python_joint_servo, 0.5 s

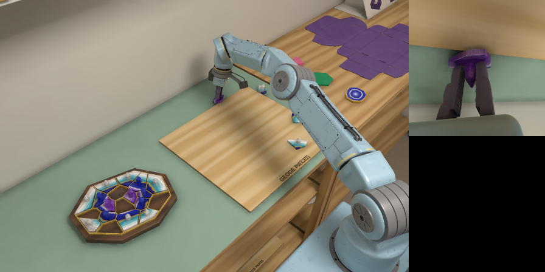R joints 24 74 27 33 -45 90 -63, 755 -189 30, 4 14 -99, -43 89 11, 16. Torso joints 496. Base. Camera -28 636 884, 53 -51 -68, -70 -72 0
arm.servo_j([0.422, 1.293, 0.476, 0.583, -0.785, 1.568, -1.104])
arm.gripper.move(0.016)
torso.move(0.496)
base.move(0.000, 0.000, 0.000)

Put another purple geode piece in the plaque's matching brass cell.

arm.servo_j([0.420, 1.288, 0.473, 0.571, -0.788, 1.587, -1.115])
arm.gripper.move(0.006)
